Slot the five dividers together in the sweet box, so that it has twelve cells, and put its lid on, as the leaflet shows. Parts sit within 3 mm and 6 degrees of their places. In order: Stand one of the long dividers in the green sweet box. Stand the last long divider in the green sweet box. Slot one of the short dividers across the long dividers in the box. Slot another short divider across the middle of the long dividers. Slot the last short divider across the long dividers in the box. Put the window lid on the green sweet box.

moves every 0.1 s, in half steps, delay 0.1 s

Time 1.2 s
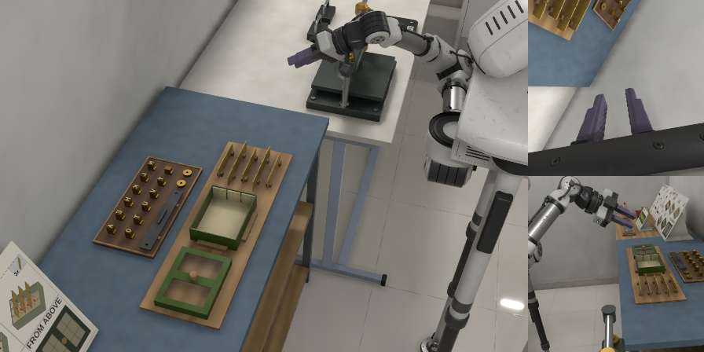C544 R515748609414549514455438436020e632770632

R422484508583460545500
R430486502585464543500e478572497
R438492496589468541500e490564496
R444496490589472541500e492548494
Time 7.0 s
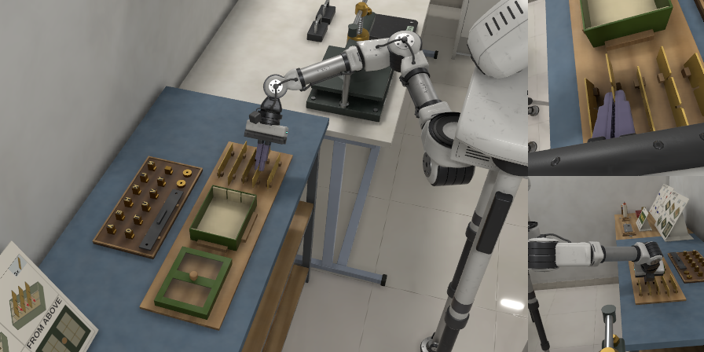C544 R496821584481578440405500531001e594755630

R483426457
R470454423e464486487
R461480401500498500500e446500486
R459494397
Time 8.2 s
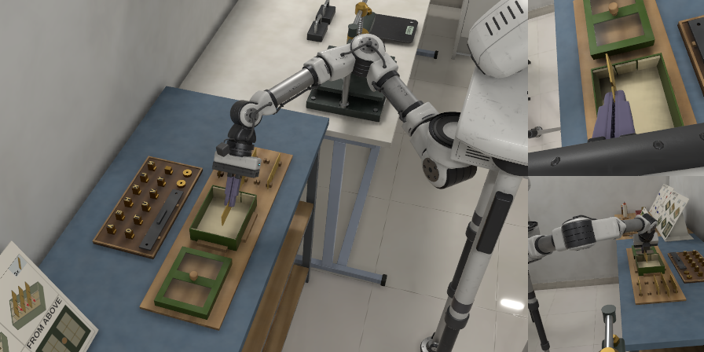C544 R477808537481578440405500530001e566749616

R498520496
hold
hold
hold
R502504500500500502500
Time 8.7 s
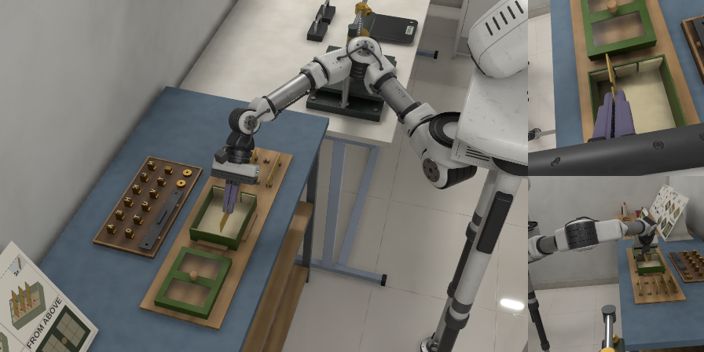C544 R476812535481578440405500530001e564750616

R502508500
R502510500
R500508500
R500510500
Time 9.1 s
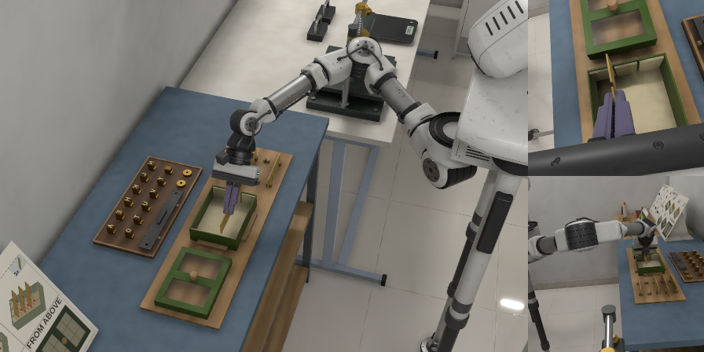C544 R476813535480578440405499530001e564751616

R500510500
R498508502
R496504502
R498502500
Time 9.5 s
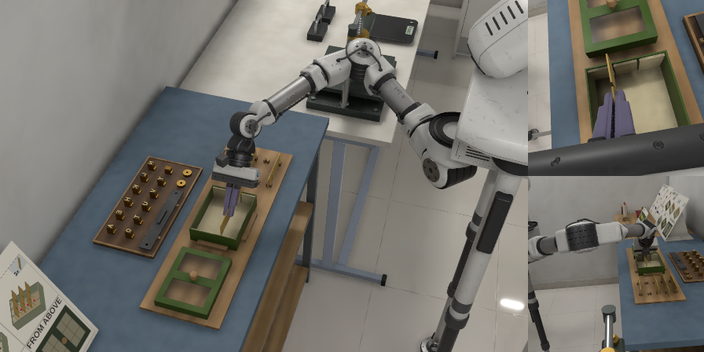C544 R476815535480578440405499530001e564752616

R502502498
R502504500
hold
hold
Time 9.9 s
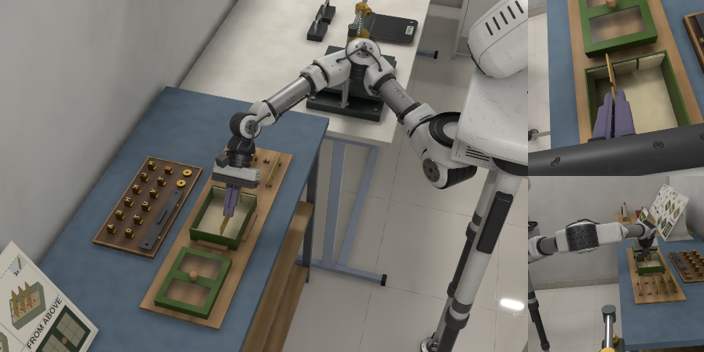C544 R476815535480578440405499530001e563752616

hold
hold
R498508498502500500500
R498518498504502500500
R500526498
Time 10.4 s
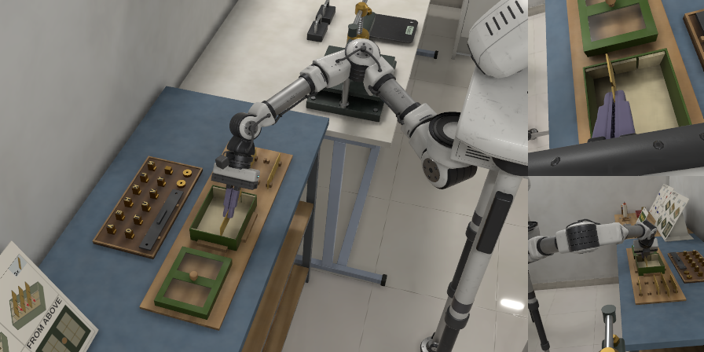C544 R476817535480578441405499530001e563752616

R500528500
R502528500
R500526500
R500518500
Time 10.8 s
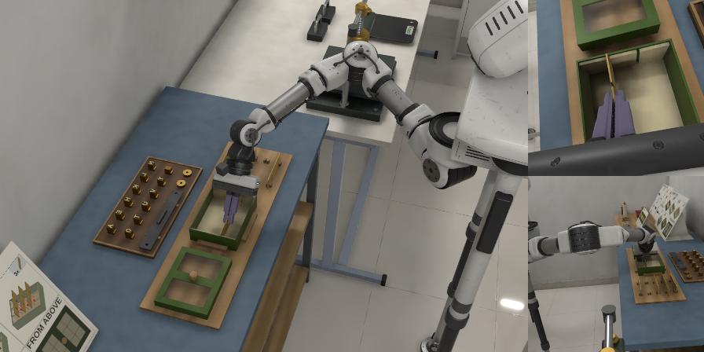C544 R476821535480579442405499531001e562754616

R500512500500500500519
R500506500
hold
hold
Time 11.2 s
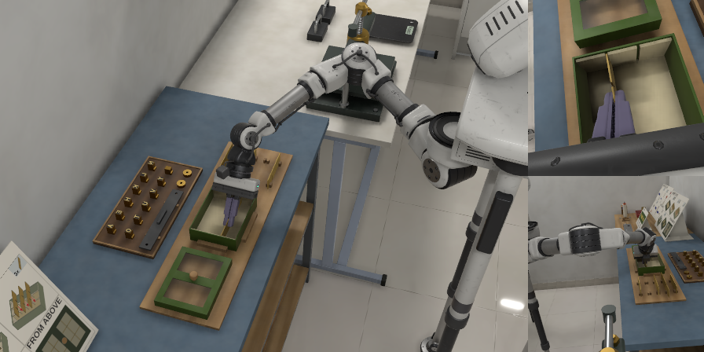C544 R476824535480579442405499531001e562755616

hold
hold
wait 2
R500484502
R500464504
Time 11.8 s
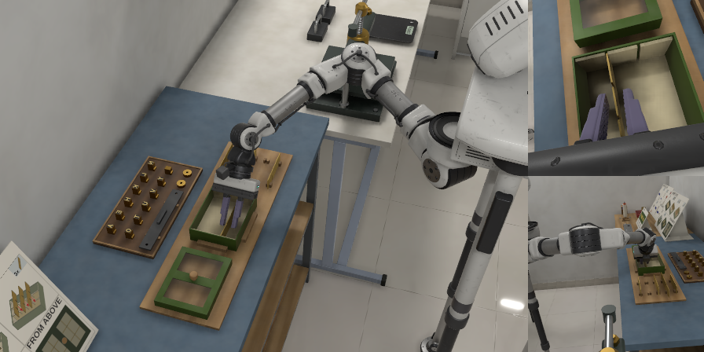C544 R476824535480579442405499531020e562755616

R501444516
R501436534
R502452576e537494521
R503478612498498500500e549514534
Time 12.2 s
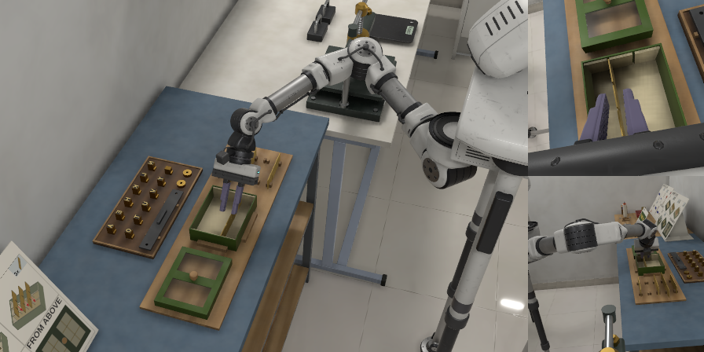C544 R476815538480579442405499531020e565751617

R506496634e553528538
R506500638496500500500e547532533
R504500636
R504502630498500500500
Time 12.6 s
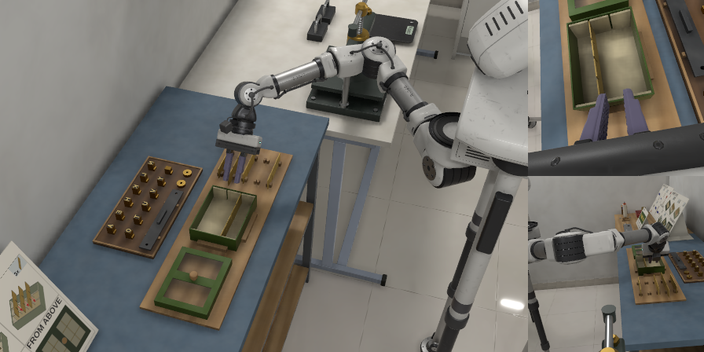C544 R477812566480578440405499531020e575755623

R505506612
R503512590
R500520556
R501528530500500500500
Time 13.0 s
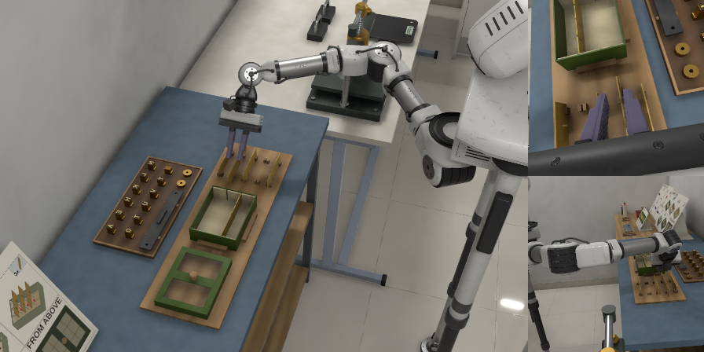C544 R478813587480577439405499531020e580761627

R500520510
R500508504
hold
hold
R500510498
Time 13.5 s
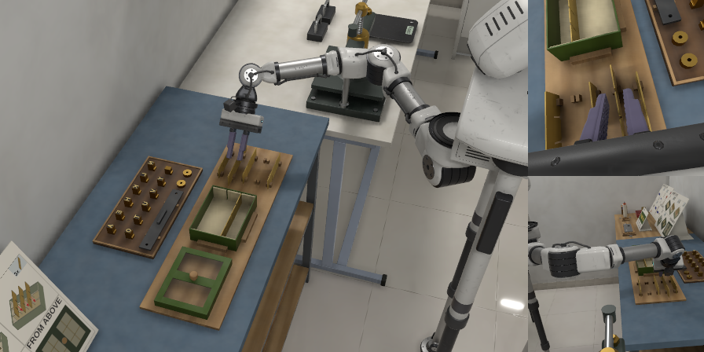C544 R478816590480577439405499531020e580764628

R502522498
R502532498
R500534500500500498500
R500530498e496510500
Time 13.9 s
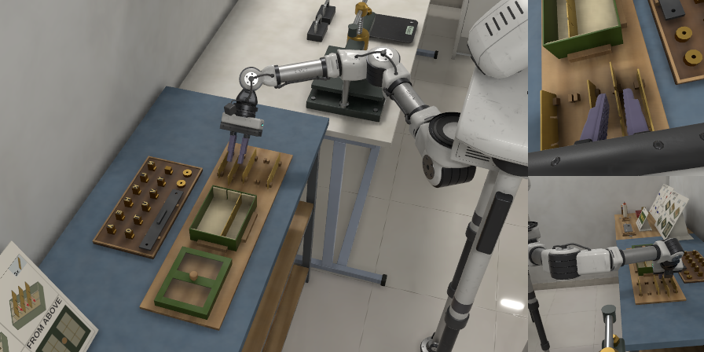C544 R479819589480577439405500531020e580766628

R500524498e498508500
R500514500e500504500
R500506500e500504500
Re502498500
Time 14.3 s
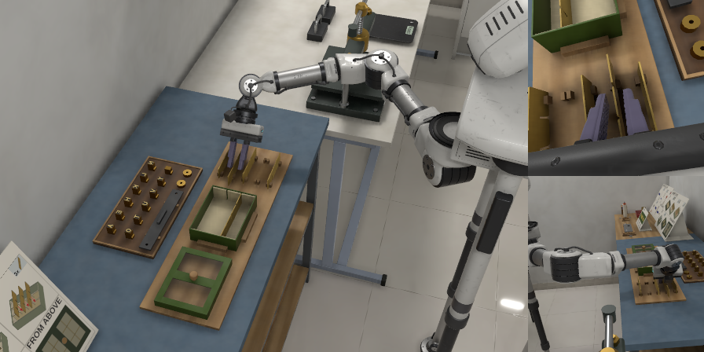C544 R479825589481577439405500531020e580768628

R500500500500500500480
R500500500
R500500500
hold
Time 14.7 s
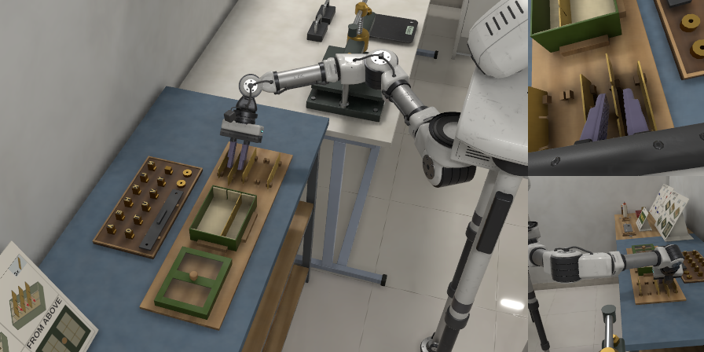C544 R479825589481577439405500531020e580768628

hold
hold
hold
hold
R500482500
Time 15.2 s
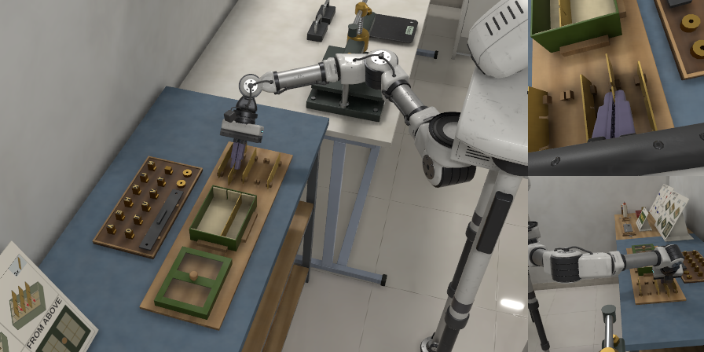C544 R479825589481577439405500531001e580768628

R500460500
R500430496
R496416486
R489430454e490458488
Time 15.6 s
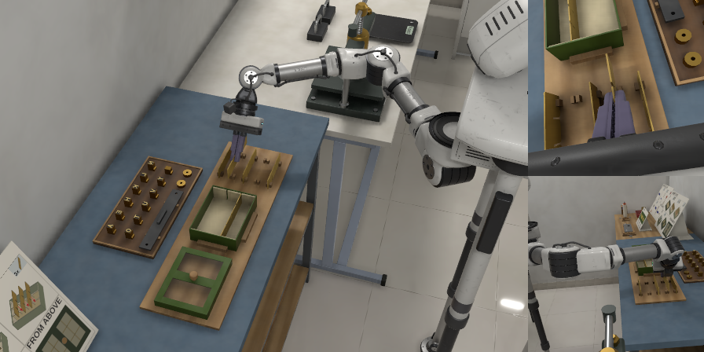C544 R478815589481577439405500531001e580764628

R481456417e477462481
R477482395
R475494391
R475500391500500502500
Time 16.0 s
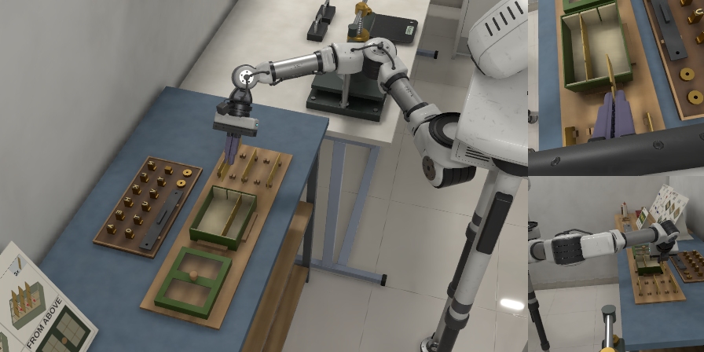C544 R475807572481577440405500531001e576757624

R475502391
R475502393e451480466
R475502397502500500500e449480462
R479506409e453488465
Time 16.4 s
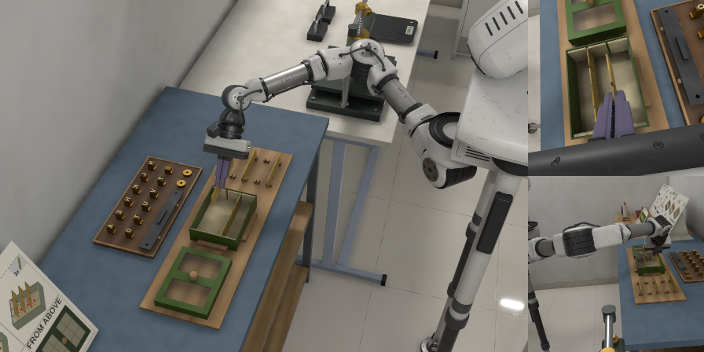C544 R469808551481577440405500530001e567754619

R484514427e463496471
R491522458
R497524482
R498518496
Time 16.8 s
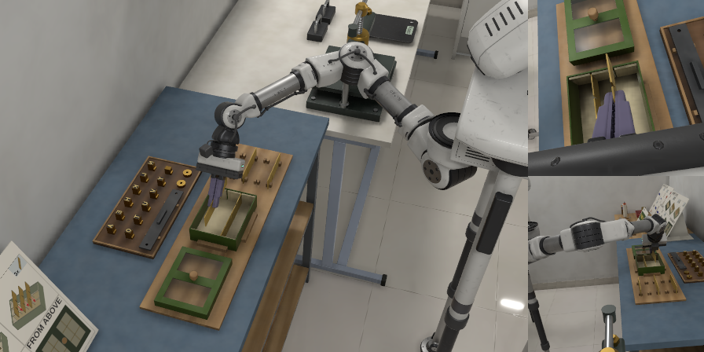C544 R466810538481578441405500530001e559752613

hold
hold
hold
R502502500498500500500
R502506498
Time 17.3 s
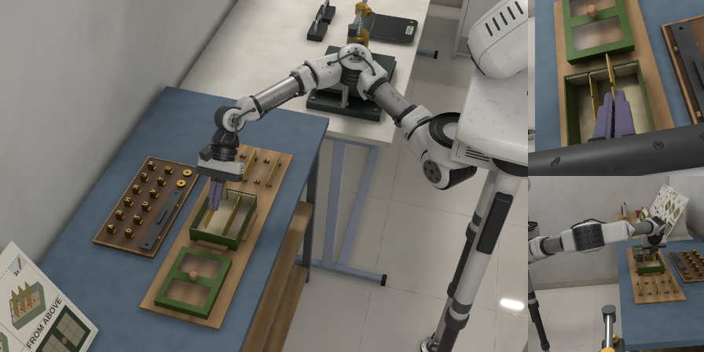C544 R466812538480578440405499530001e558754613

R502508498498502498500
R500508500
R500508500
R500510500
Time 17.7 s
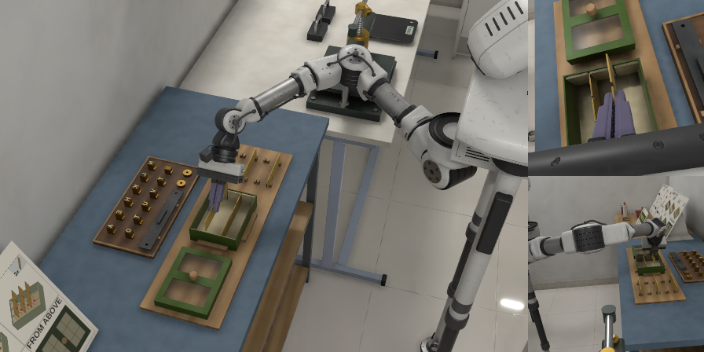C544 R466814538481577440405501531001e558755613

R498508500
R496506502
R498502500
R502502500
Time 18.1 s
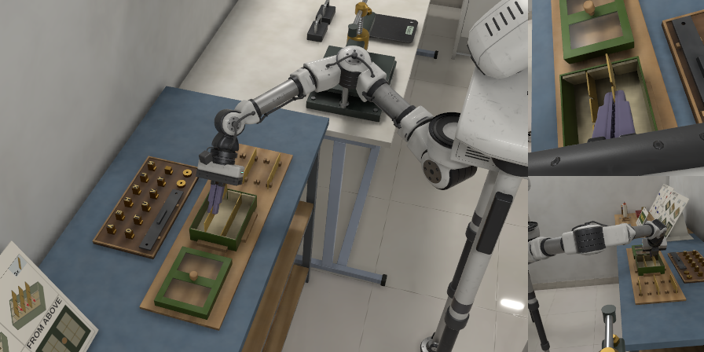C544 R466815538481577440405501531001e558756613

R502502500
R500504500
hold
hold
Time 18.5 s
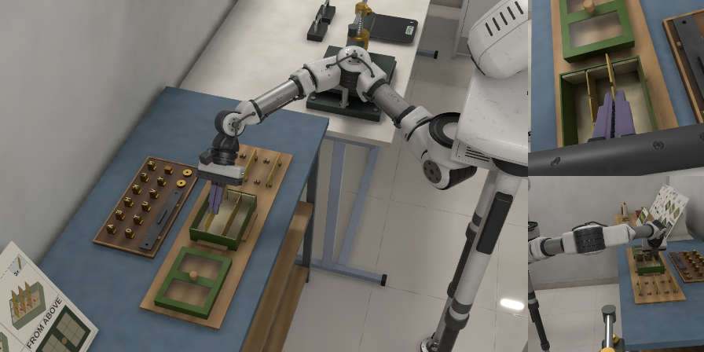C544 R466816538481577440405501531001e558756613

hold
R500506500500500502500
R500514500
R500524502
R500530502
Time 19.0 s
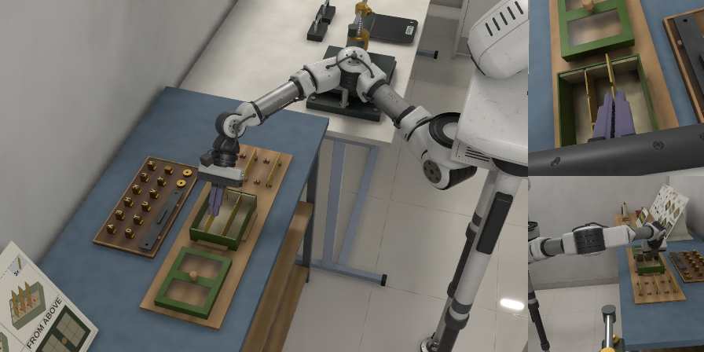C544 R466818538480577440405500531001e558757613

R500530500
R500526498
R500518500
R500512500502498500519
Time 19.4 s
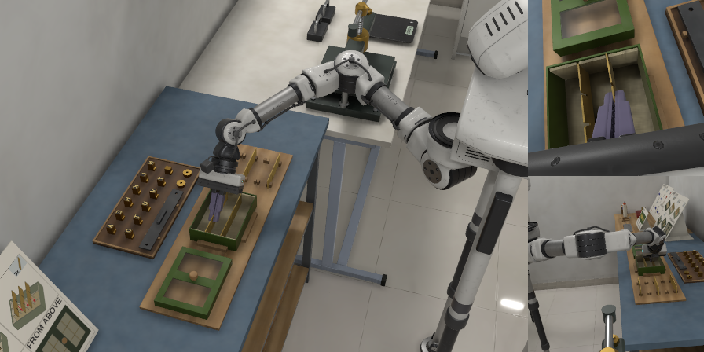C544 R466823538480577440405500531001e557760614

hold
R500502500500500500500
hold
hold
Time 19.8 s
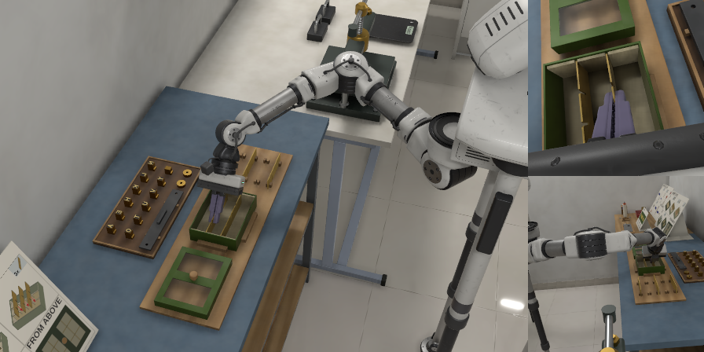C544 R466824538480577440405500531004e557760613

hold
hold
hold
R500486500
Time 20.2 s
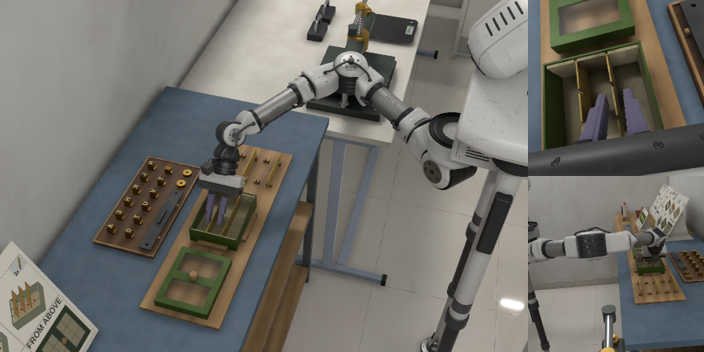C544 R466824538480577440405500531020e557760614

R500468502
R506446506
R515436518
R539450547502500500500
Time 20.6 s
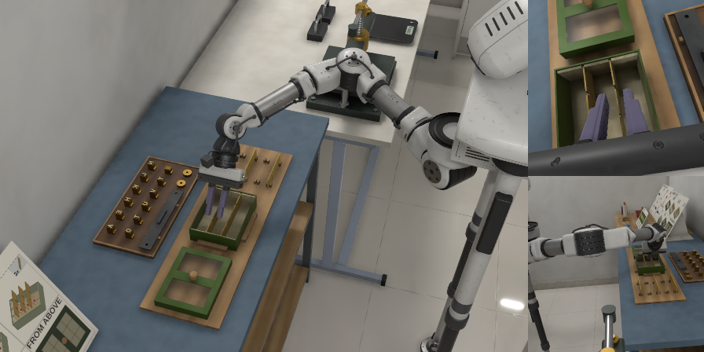C544 R466819538480577440405500531020e558758614

R564474576e575476542
R577494596e594486551
R581498601500498498500e599496549
R583502601502498498500
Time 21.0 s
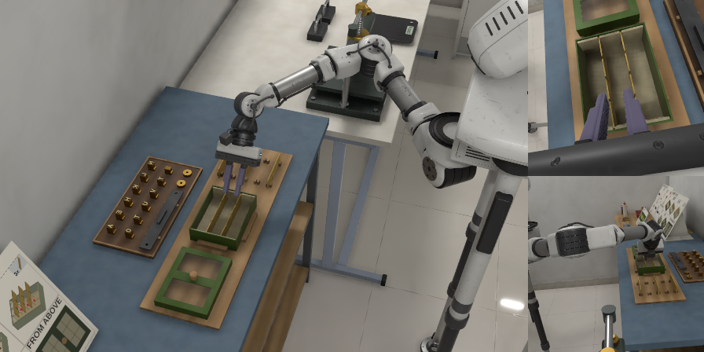C544 R479812554480578441405499531020e572752621

R581502599
R579502595502500498500
R573502590
R564506578
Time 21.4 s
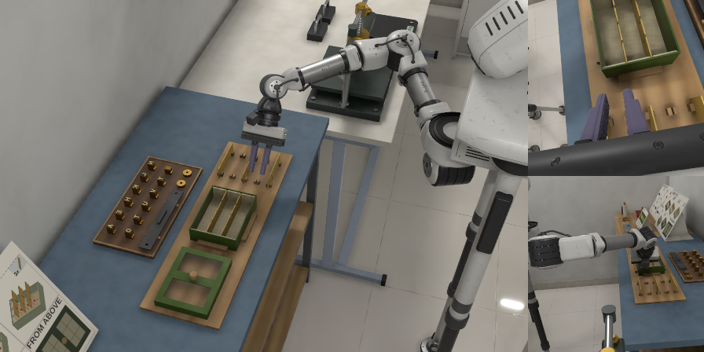C544 R496812573481579442405499531020e592753629

R552512564
R533520541e534504505
R517524523e516504502
R506516508e502502500
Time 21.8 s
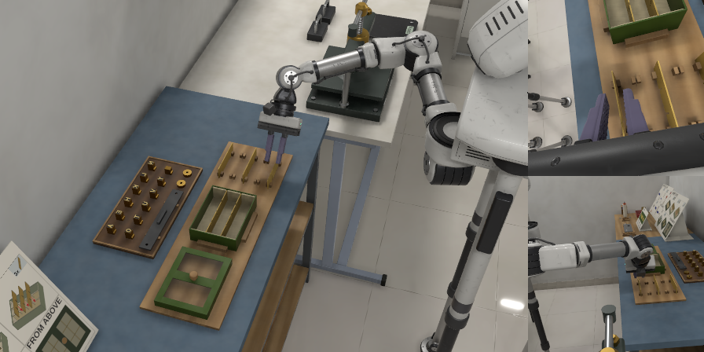C544 R505814584481579442405500531020e605756631

Re500504500
R500500500502500500500
hold
hold
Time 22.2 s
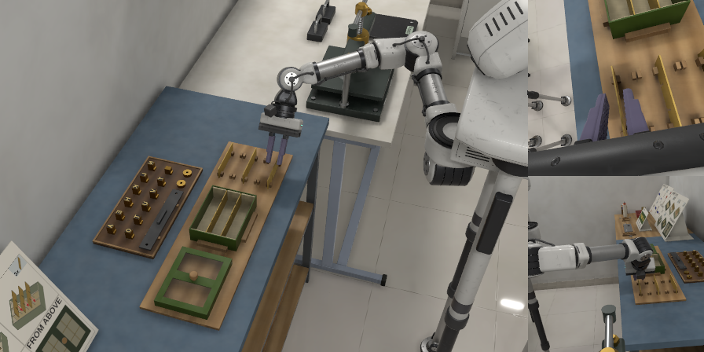C544 R506816585481579442405500531020e605756631

R500510500
R500518500
R500526500
R500528500500500498500
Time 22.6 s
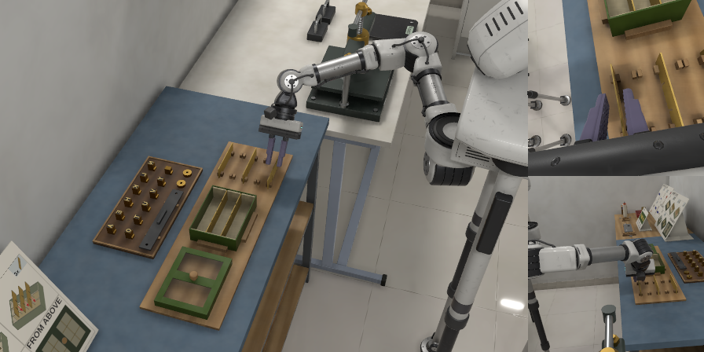C544 R506819585481579442405500531020e605757631

R500526500
R498520500
hold
R500504500
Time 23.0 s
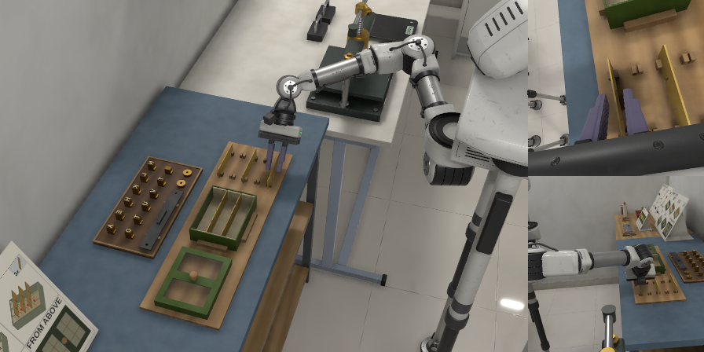C544 R505823585482580442405501531020e604759632

hold
R500500500500500500479
hold
hold
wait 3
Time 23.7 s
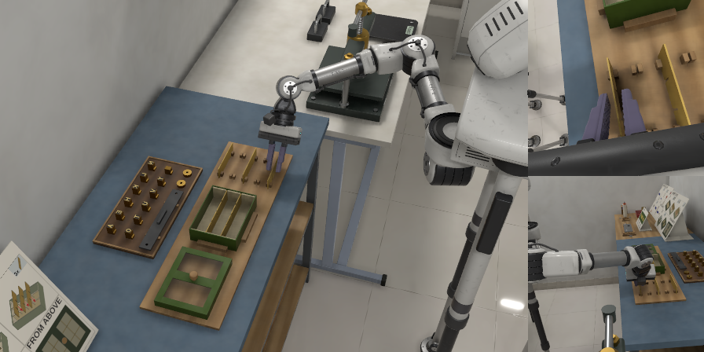C544 R505823585482580442405500531009e604759632

hold
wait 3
R500480500
R500454498
R494422494500508500500
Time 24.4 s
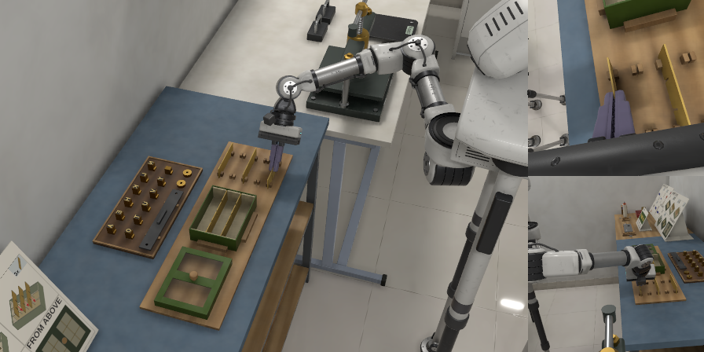C544 R505823585482580442405501531001e604759632

R486408486500518500500
R469432467500540500500e510444484
R456468451500560500500e504460488
R446494442500572500500e492466488
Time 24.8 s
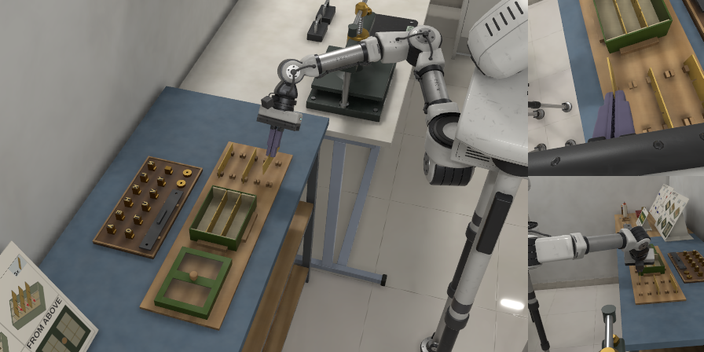C544 R503808583477580444408500539001e606749629

R446500442500574502500e479454479
R452500448500568502500e465430465
R457500455500560500500e456402445
R463500459500554500500e450414444
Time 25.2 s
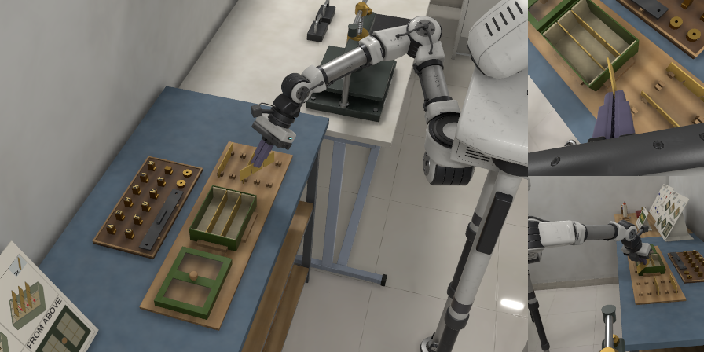C544 R492806571452580464441500581001e602739625

R465502461500552500500e445452460
R467502463500552502500e441486476
R463502463500556500500e429502480
R459498455500564500500e405522479
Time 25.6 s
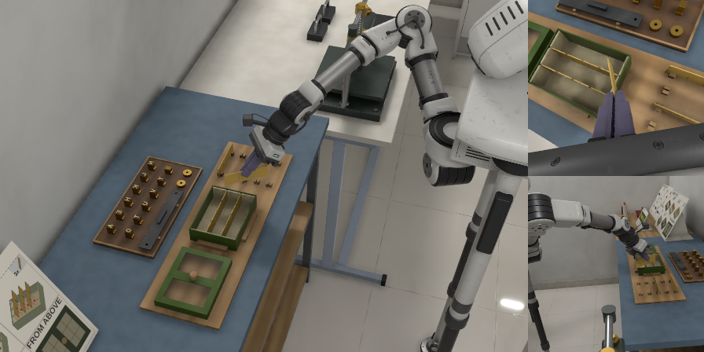C544 R484806563442580484473500596001e591728617

R455498453500568502500e389540477
R459502457500564504500e387552472
R469514465500550502500e401560475
R483524479500530500500e430562488
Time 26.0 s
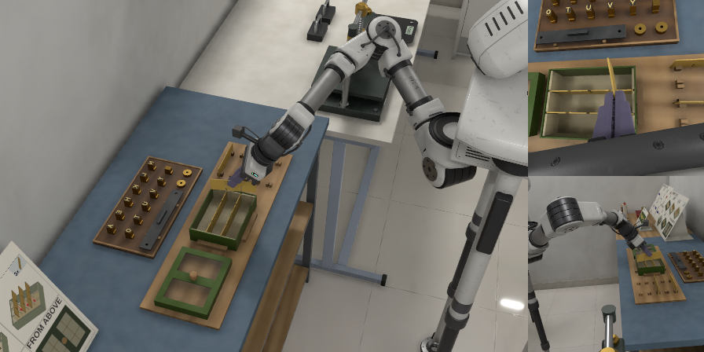C544 R477806555440580507512500599001e571735612

R494528492500514500500e460556501
R500518500e484534503
hold
R500502500500500500500
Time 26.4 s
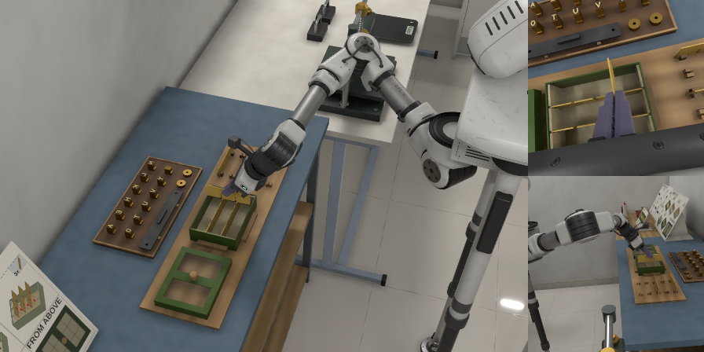C544 R474811552442579519531500595001e561745612

R500500500
hold
R500502500e498508502
R500508500e494520504
R500512500e494530508
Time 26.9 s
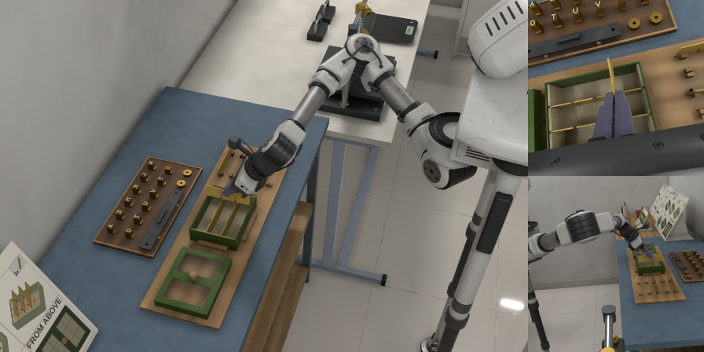C544 R474811552442579519531500595001e561746612

R500510500e494532508
R500510500
R500510500
R500512500
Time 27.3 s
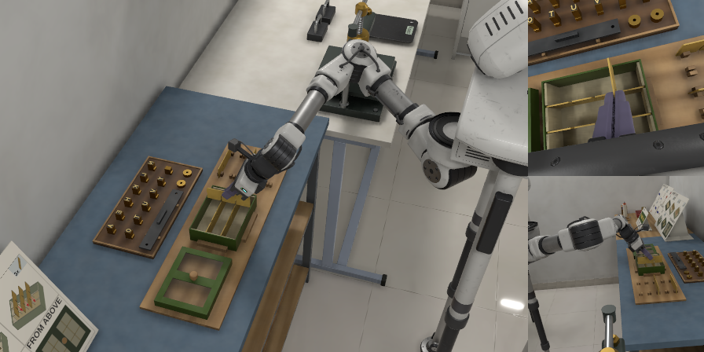C544 R474813552442579519531500595001e560751613

R500510500
R500510500
R500512500
R500512500
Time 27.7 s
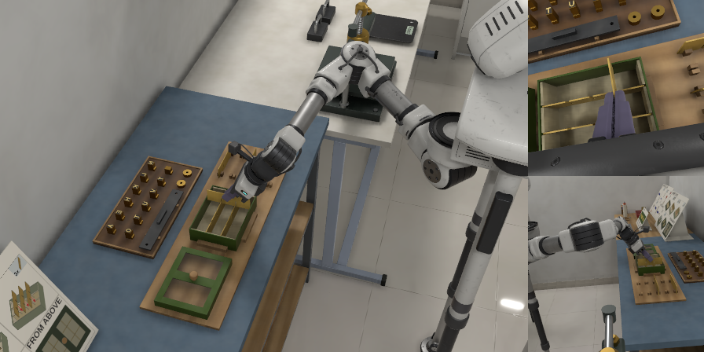C544 R474815552442579519531500595001e559752613

R500512500
R500510500
R500510500
R500510500
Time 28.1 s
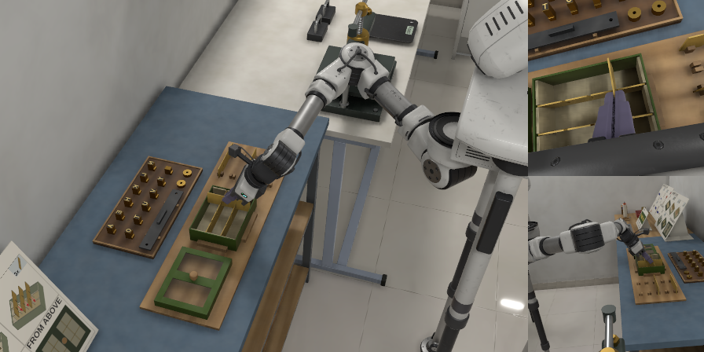C544 R474818552442579519531500595001e559754613

R500510500
R500512500
R500512500
R500512500
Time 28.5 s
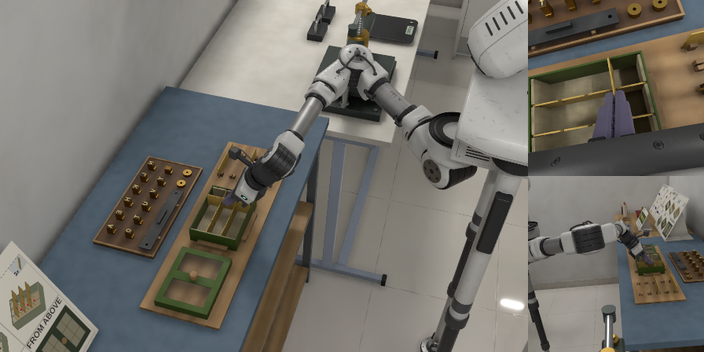C544 R474820552442579519531500595001e559755614

R500510500
R500510500
R500510500
hold
